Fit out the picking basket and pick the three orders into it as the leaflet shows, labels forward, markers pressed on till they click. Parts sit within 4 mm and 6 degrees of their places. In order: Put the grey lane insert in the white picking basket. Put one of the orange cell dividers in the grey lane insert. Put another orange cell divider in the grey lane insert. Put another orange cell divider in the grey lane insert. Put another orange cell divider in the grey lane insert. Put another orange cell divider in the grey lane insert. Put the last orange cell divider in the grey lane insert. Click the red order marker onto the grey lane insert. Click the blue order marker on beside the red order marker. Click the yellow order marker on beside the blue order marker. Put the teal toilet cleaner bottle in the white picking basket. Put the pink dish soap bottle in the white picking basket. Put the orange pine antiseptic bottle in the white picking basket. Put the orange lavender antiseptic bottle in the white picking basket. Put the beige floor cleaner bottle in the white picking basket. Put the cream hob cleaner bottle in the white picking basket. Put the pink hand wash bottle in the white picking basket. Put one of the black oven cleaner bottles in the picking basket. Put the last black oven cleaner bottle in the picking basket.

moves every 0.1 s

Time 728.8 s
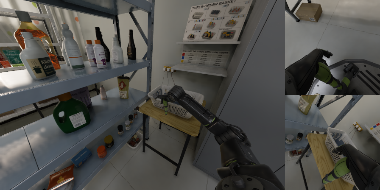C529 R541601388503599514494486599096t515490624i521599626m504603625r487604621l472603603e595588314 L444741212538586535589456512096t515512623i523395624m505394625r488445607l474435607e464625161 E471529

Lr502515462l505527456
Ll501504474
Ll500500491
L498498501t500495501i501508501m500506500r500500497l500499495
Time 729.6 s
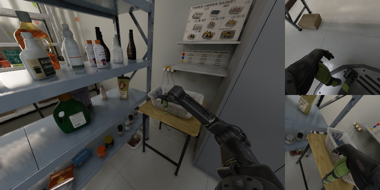C529 R541601388503599514494486599096t515490624i521599626m504603625r487604621l472603603e595588313 L437733218531591527594466506074t515498624i524411626m506407625r490460567l479461560e462624159 E471529

L468466527494511513500t500487500i500511500m500512500
L469466527494512513500t500487500i500511500m500512500
L469466527494512513500t500489500i500512500m500512500e491504505
L469467527494511513500t500490500i500513500m500512500e490505507
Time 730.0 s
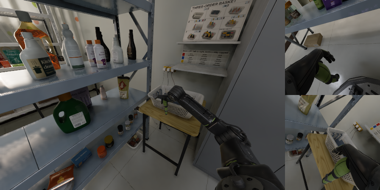C529 R541601388503599514494486599096t515490624i521599626m504603625r487604621l472603603e595588313 L423718229516598514599485492044t515483624i524425626m506423625r490460567l479461560e456625158 E471529

L469467527494511513500t500491500i500513500m500512500e485506508
L469467526494511513500t500491500i500506500m500512500e481506509
L469466526494511513500t500490500i500506500m500505500e480505510
L470466526494511513500t500496500m500505500e479505512
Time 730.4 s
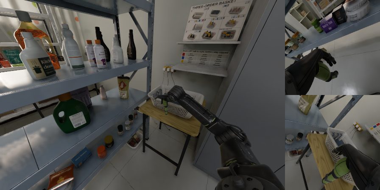C529 R541601388503599514494486599096t515490624i521599626m504603625r487604621l472603603e595588313 L409703240497600504597503476020t515472625i524437626m506437626r490460567l479461560e448627162 E471529

L473464526494510513500t500496500e480505513
L477461526494509512500t500498499i500503499m500502499e482505513
L482458526494508512500t501489497i499506498m500505498r500499498l500500498e484505514
L486456525495507511500t500497499i500502499m500502499r500500499l500500499e486505516
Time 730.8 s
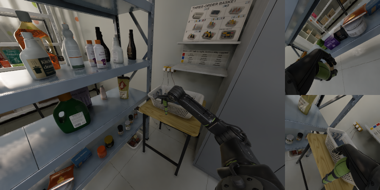C529 R541601388503599514494486599096t515490624i521599626m504603625r487604621l472603603e595588313 L398686251478598496590518461010t515466624i524442625m506440625r490460566l479461559e440630168 E471529

L491455523495505510500t500492498i499503499m500504499r500500498l500500498e489506517
L495454522495504510500t501489497i499505499m500506498r500500497l501500497
L499452522496503509500t501490497i499505499m500505498
L501452521496503508500t499508503i501495502m500496502r500500502l500500502
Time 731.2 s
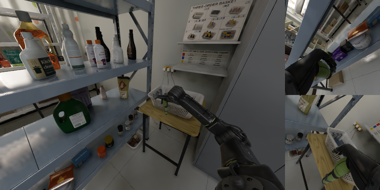C529 R541601388503599514494487599096t515490624i521599626m504603625r487604621l472603603e595588313 L395666261464593491584528453000t516456621i523446624m506446623r490460563l479461556e436633177 E471529

L502451521496503509500i501494501r500500502e492507530
L502452521496502509500r500500502e491507534
L502453521496502508500r500500501e492506537
L502452520496502508500t500501500e492503539
